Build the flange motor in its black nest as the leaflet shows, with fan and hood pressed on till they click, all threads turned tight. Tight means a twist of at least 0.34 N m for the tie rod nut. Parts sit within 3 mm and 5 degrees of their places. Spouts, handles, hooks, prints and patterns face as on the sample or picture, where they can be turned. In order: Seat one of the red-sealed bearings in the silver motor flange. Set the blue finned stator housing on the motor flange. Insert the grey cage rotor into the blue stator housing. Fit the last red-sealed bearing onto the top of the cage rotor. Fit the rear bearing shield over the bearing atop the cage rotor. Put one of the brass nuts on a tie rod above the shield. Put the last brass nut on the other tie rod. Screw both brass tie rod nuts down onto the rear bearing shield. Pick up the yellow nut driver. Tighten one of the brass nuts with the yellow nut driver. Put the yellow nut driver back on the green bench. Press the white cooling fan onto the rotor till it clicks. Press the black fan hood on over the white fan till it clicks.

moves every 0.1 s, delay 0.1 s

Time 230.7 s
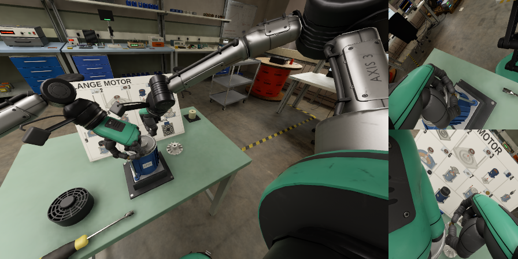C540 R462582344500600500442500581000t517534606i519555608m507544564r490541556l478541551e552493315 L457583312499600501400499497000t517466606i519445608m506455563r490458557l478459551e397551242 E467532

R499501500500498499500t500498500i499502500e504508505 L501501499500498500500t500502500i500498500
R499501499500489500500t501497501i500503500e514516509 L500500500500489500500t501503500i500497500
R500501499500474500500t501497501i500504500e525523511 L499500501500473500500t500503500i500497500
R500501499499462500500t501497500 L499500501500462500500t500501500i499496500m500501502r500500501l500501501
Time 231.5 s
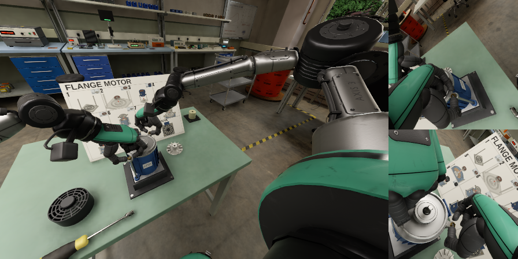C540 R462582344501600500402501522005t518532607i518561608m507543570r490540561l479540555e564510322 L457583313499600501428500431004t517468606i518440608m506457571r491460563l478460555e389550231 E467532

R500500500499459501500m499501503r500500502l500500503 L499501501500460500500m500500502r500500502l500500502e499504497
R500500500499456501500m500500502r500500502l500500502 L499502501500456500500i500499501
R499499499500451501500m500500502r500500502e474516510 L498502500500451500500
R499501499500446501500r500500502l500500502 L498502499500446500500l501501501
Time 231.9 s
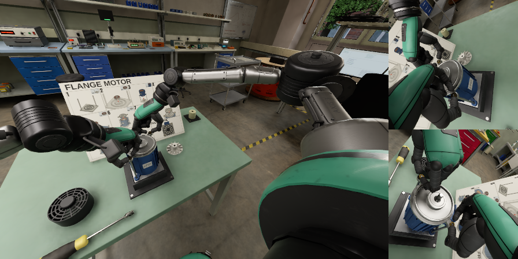C540 R462582343501600500409501460004t518533606i518561608m506543573r490540563l478539558e559520326 L456583312500600501482500402004t517468606i519441607m506457572r491460565l478460557e389550232 E467532

R499500499500443501500r500500502e451508507 L499502500500443500500i499497502e520494533
R500501499499447500500t500502500i501497500r500500502e448501502 L499502500499446501500t501497500i500501501m500500502r499500501l501501502
R500501499500465500500t500504500i501495500m500501500 L499501500499465501500t501495500i500504501
R501501499500485500500r500500501l501499500 L500501499499485501500l500500501
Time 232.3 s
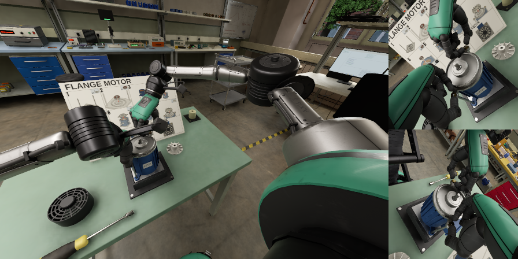C540 R461582343499600499456499410001t518535606i519558608m506543574r490540565l478540559e541522327 L456583312500600501550501413001t517465606i519442608m506457574r490460566l479461559e398549243 E467532

R501501499501497499500t500503500i500495500 L500501499499497501500t500497500i500505500
R500501500501501499500t500498500i499500500 L500501499499501501500t500502500i500501500
R500501500501503499500t500501498i500498498m500500499r500500499 L500501500499503500500t500500498i501503498m500499499
R500501501501507499500t501504497i501496497m500500497r500500497l500500498 L500501500499507500500t500498497i501504497m500500497r500500497l500499498
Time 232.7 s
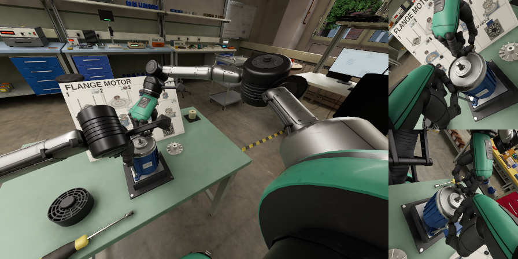C540 R461582343500600499458499409000t517535607i519556608m506544574r490540566l479539559e540523328 L456583312499600501551501414000t518465607i518443608m506457574r490460566l479461559e398549244 E467532

R500501501501525499500t501506497i501494497l501500497 L501501500499525500500t500498498l501500497
R500501501501545499500t501506497m500500497r500500497 L502501500499544500500t500496499i500504499m500500497l501500497
R501501501501555500500t500507497m500500497r500500497l501501497 L502501500499555500500i501505498m500500497r500500497l501500498e477500467
R501501501500556500500i501494497m500500497 L502501500499557500500t501495498m500500497l500500498
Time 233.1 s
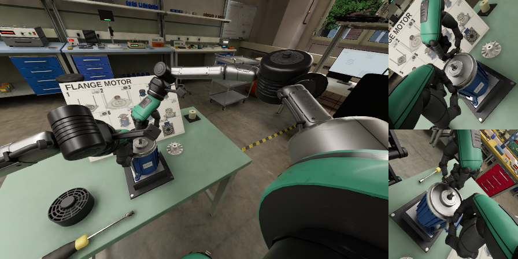C540 R461582343501600501417501445000t517535606i519555607m506544570r490540562l479539556e554518326 L456583313498600500500500400000t517465606i519444607m507457570r490460563l479461556e391549235 E467532

R501501501500553500500m500500497r500500497l500500498e527468485 L502502500500554499500t501494497i501506497m500500497r500500497l500500498
R501501500500549500500m500500497r500500497l500500498 L502502499500549499500m500500497r500499497l500499498
R500501499501542500500 L501501499500542499500t501492496i501506497m500500497l501499498
R500501499501533500500t503507497m500500497r500501497l500501498 L501501499500534499500m500500497r500499497l501499498
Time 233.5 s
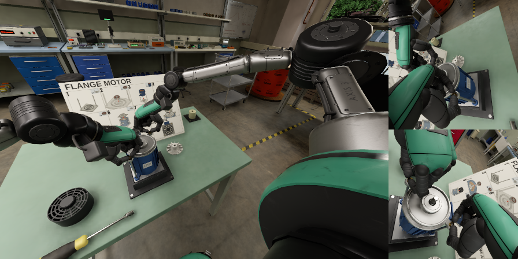C540 R462582344501600499401501512000t515535606i519555607m507544566r490540559l479540553e560502319 L456583313498600500436499423000t517465606i519444607m507457567r490459559l479460554e388549230 E467532

R501501499501527500500 L501501499500528499500m500500497l500499498
R501501499500526499500e481470482 L502501499500526500500
R501501499500526499500t504507497m500501498r500501499l500501499e491488492 L502501499500526500500
R501501499501528499500e496498499 L502501499499529500500i501507497m500499499r500499499l500499499
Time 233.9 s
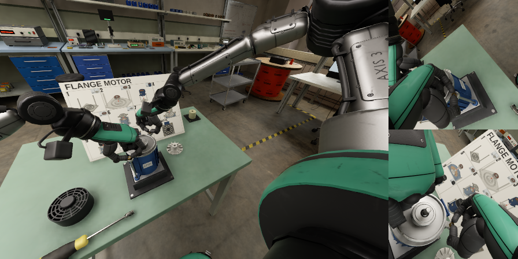C540 R462582344501600499410501544000t515535606i519555607m507544564r490541557l479540552e554491313 L457583313499600501414500449000t517465606i519444607m507457564r490459557l478459552e390551233 E467532

R501501499501531500500e494502502 L502501499499532500500
R500501500501533500500r499501499l500501499e492504504 L502501499500534500500
R500500500501526500500t502504498i501497498r500501500e493507506 L502501498500527500500t500496498i500503498
R499500500501513500500t500501500i500500501r500499500l500499500e498508506 Lt499500500i500500499m500501500r500501500l500501501
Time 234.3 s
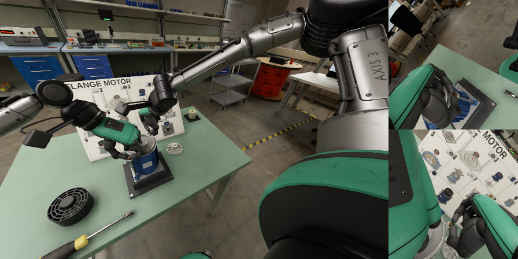C540 R462582344500600499440501580001t515535606i519555607m507545563r490542556l478542551e552492314 L457583312499600501400499495001t518466606i519444608m507456563r490458556l478458551e396551242 E467532

R499500500501503500500t500499500i500501500r500499501l500499501e502508506 L501501499500502500500t499500500i500499500
R499500499500498500500t500498500i499502500e504508505 L501500500500498500500t500501500i500498500
R499497499t501499500i500501500e506508505 L501496500i500499500
R500491500t501497500i499505500m500499503r500500502l501500502e510510505 L501491500i500499500
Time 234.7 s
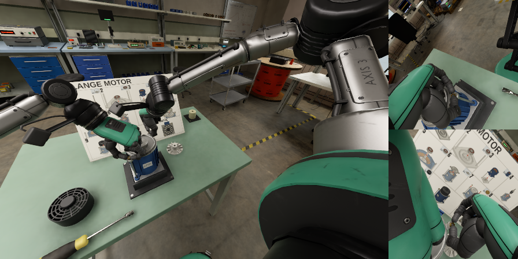C540 R462582343500600499441501580003t515533606i519557608m507545563r490541557l478541552e554496316 L457583312499600500400499495002t517467607i519443608m507457563r490459557l478459552e397551242 E467532

R500486501i499506500m500500506l501498503e511509504 L500485500t500503500i499495500m500500502r500500502l501500501
R500485500t501499500m500500506r500499505l501499505e510509504 L500484500t500502500m500500506r500501504
R500487499t501500500m500500506e508507503 L500487500l501501505
R500494499t501500500m500499505l500500502e504503501 Li500498500m500500506r500500506
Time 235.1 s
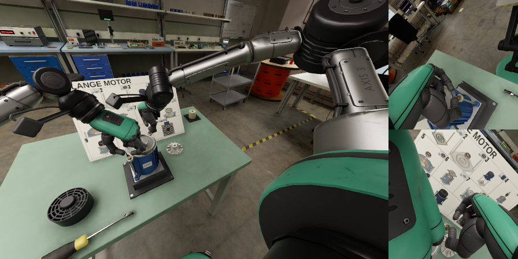C540 R462576344500600499441501580007t517531606i518563608m507544569r490540562l479540556e558499318 L457577312499600501400499496006t517469606i518438608m507457568r490460560l479459553e397548243 E467532

Rm500500502r500500502l500500502e501501500 Lm500500506l500501503
Rm500500502r500500502 L500499500l500500502
Rm500500502r500500502 Lr500500502l500500502
Rr500500502l500500502 Lr500500502
